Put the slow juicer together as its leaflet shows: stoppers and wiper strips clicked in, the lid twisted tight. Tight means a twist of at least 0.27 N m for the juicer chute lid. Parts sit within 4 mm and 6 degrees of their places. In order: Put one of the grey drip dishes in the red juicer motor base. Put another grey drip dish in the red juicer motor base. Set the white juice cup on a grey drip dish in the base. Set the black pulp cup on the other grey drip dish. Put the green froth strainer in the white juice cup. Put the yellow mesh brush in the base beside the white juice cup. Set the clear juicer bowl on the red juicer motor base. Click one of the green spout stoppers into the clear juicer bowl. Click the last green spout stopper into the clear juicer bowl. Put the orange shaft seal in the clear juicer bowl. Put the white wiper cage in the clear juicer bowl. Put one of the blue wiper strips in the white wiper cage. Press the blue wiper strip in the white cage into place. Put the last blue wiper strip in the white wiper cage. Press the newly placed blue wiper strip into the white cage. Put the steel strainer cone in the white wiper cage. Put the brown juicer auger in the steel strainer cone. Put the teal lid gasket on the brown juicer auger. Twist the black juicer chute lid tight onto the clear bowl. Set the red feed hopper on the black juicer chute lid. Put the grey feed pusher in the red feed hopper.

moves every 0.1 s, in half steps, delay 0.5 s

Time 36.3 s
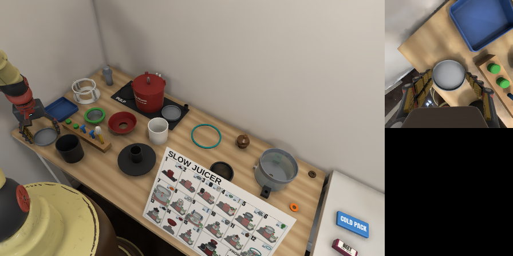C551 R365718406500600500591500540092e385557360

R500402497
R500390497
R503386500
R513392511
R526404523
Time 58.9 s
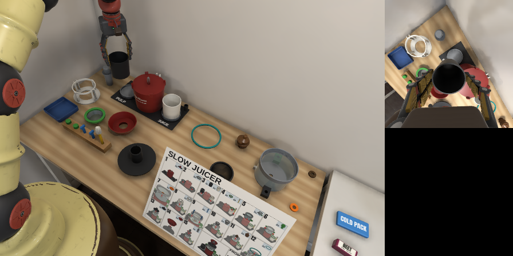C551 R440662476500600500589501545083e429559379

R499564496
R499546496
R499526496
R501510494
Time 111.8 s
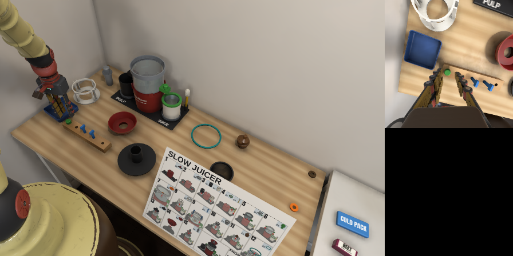C551 R386701423501600500597499478034e400549360

R500512497
R502526496
R502532496
R502524499
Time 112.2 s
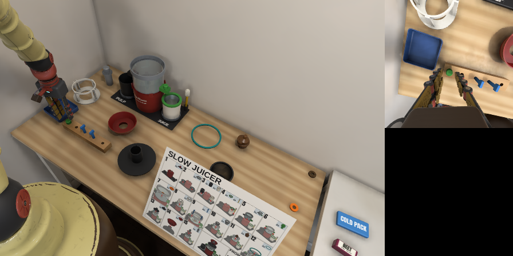C551 R385703423500600500597500477034e400550361

R502516496
R500508497
hold
hold
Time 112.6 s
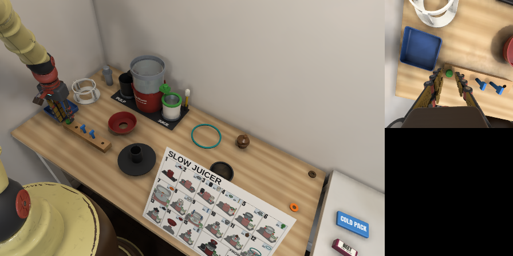C551 R385708423500600500597500477034e399553364

R502496499500500500476
hold
hold
hold
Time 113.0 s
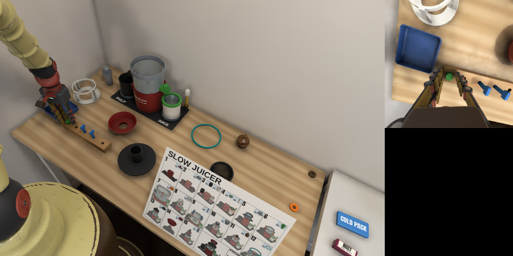C551 R385711423500600500597500477034e399555365

hold
hold
hold
hold
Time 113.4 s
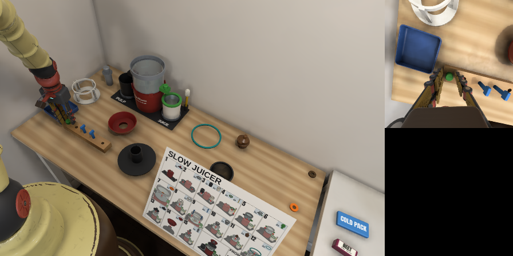C551 R385711423500600500597500477028e399555365

hold
hold
R502476496
R500452497
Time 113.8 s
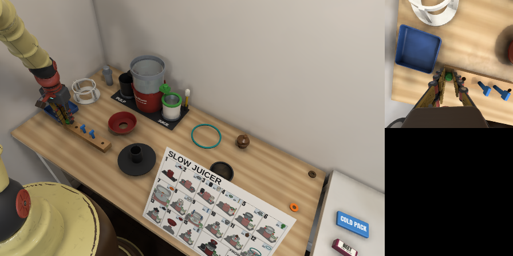C551 R385711423500600500597500477019e399555365

R500424497
R500406497
R500394500
R502392499
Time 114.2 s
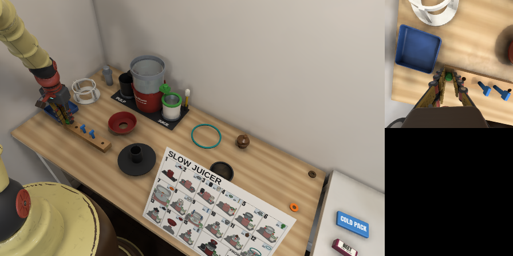C551 R386708423500600500597500477019e399554364

R502390499
R502390499
R500388500
R502390499
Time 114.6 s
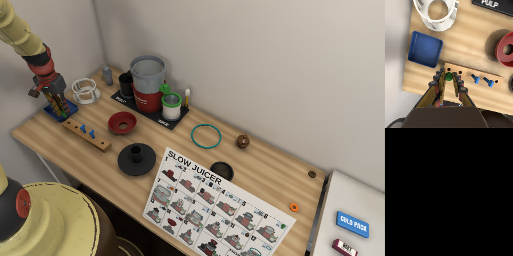C551 R385691423500600501597500477019e402543355

R509398506498504501500
R519414516498510501500
R533446526500520500500
R543474536500532500500
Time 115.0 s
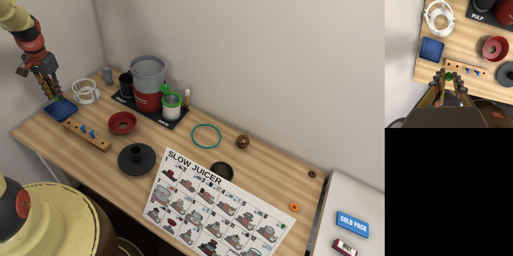C551 R386668423500600501597500477019e404531344

R549490539499536498500
R553494544500536500500
R553496541502536499500
R554498538502536499500
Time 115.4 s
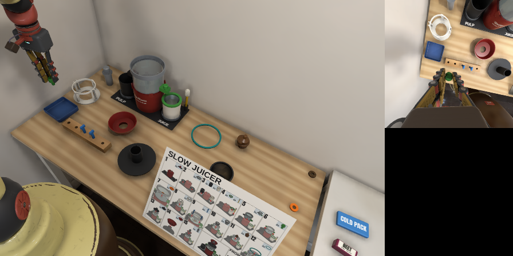C551 R391650427500600500594501466019e408526338

R553496541502536499500
R553496541502536499500
R553496541502536499500
R553498541502538499500
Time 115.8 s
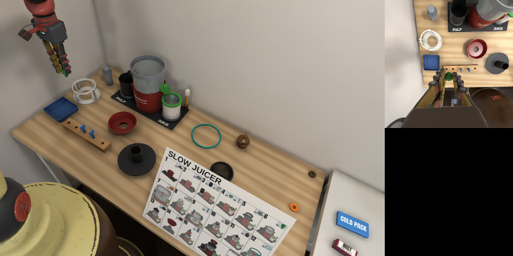C551 R400649436499600500583500444019e411529344

R552496542502536499500
R553496544502536499500
R554496542502536499500
R553498541502536499500
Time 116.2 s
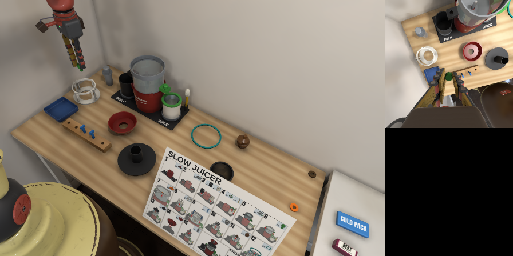C551 R412649445500600500565500424019e416532351

R553496541503536500500
R552496539501536502500
R553496541502536499500
R553498544502536499500
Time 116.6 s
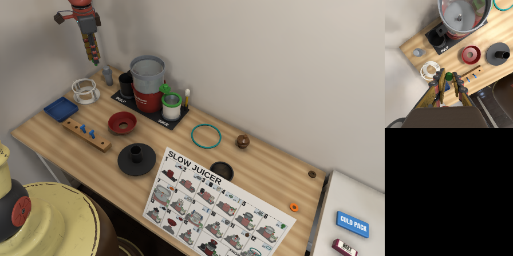C551 R423649455500600500541500409019e420537358

R552498542502536499500
R550500540502536499500
R546510534502532499500
R537524525502528499500
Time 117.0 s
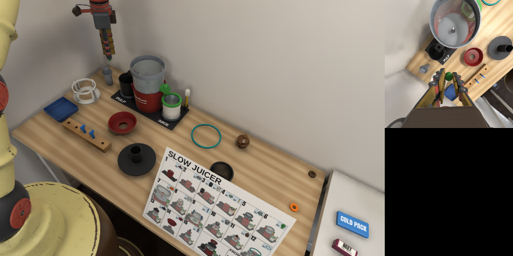C551 R435649465499600500515500401019e425543366

R523548515502516499500
R512566506
R504564499
R502546496
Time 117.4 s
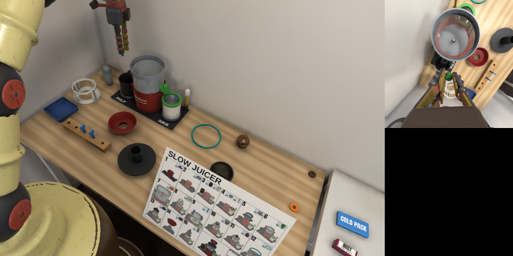C551 R446650474500600500488500401019e431551373

R501526494
R502512496
R500502497
hold
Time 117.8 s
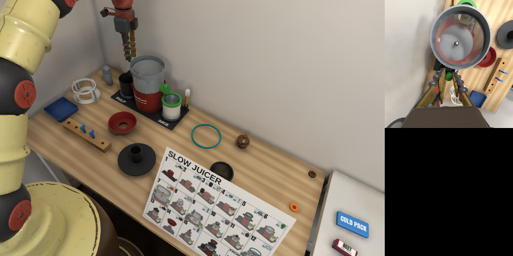C551 R449663477500600501481501402019e433559378

hold
hold
hold
hold
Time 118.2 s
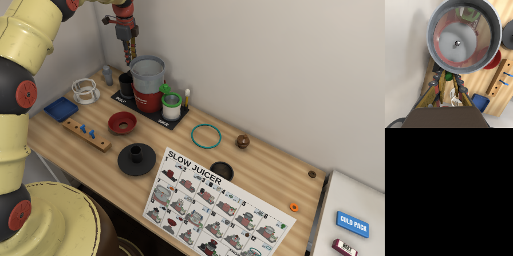C551 R449668477500600501481501402019e433560379

R501496494
hold
hold
hold
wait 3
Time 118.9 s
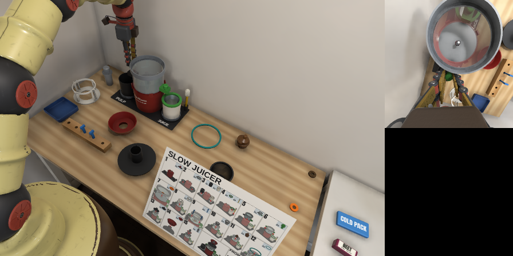C551 R449668477500600501481501402019e433560378

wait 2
R505506494501502502500
R509518491
R509520491
R507512495
R502508496
R500508497
R500506497
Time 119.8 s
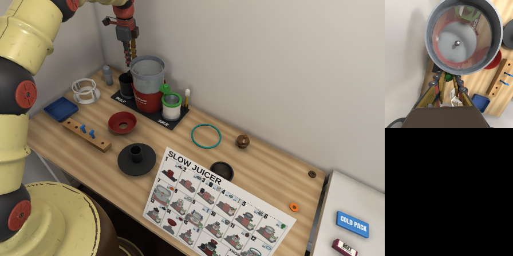C551 R450670476500600501480501402019e433561379

R500504497
hold
hold
hold
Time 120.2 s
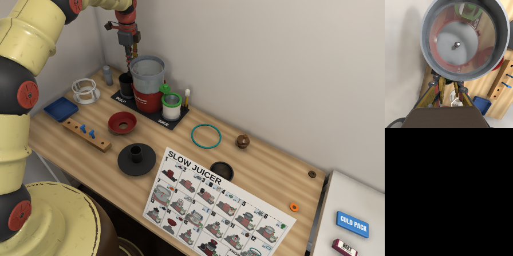C551 R450673476500600501480501402020e434562379

R502506496
R502516496
R504520495
R505516494
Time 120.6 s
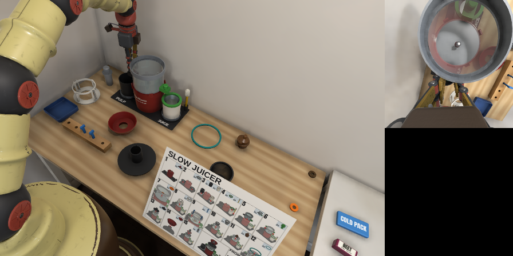C551 R450675476500600501480501402020e434562379

R507520493
R507522493
R507524493
R506522491
R503514493
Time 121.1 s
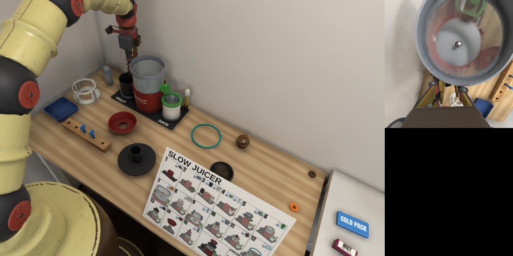C551 R451677476500600502480502402020e434564380

R501504494
R501496494
R499490496
R499486496
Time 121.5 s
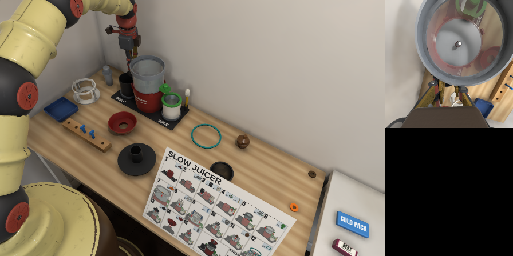C551 R451677476499600502481502402020e434564380

R499482496
hold
hold
hold
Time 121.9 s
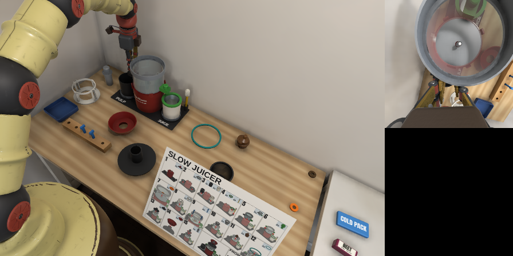C551 R451677476499600501480501402020e434564380

hold
R500498497
R500502497
R502504496
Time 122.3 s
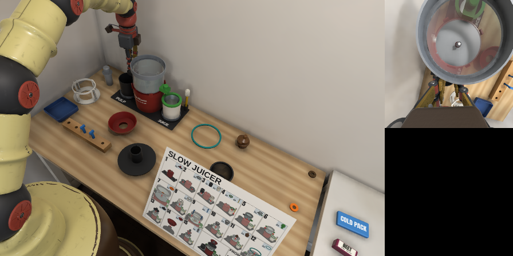C551 R451676476499600502480502402020e434563379

R502502496500500503510
R502500496500500503507
hold
hold
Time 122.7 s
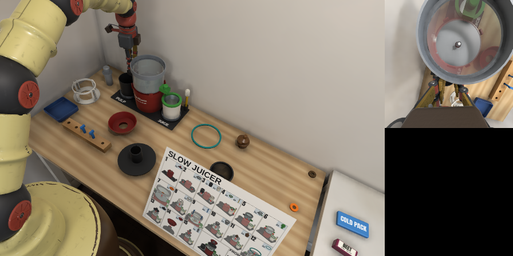C551 R450676476500600502480501402020e434563380

hold
hold
R500492497
R500476497
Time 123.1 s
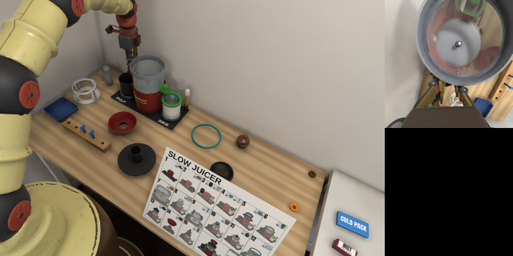C551 R450677476499600501480501402020e434564380

R500454497
R500426497
R502404496502500499519
R507394493
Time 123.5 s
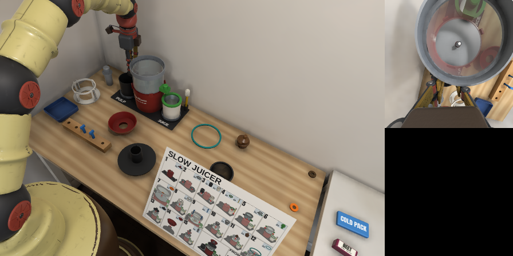C551 R451677476499600501480501402027e434564380

R517402483
R545438463
R572480442498500501500
R587506429
